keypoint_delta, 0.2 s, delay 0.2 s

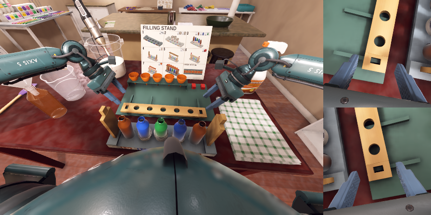R 199 334 318, -46 88 4, 9 0 100, 63. L -185 334 351, 47 88 -5, -9 -1 -100, 63. Base. Head 5 50. Camera 435, 0 76 65, 100 0 0

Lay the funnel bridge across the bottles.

R500531500 L500532500 B500500500
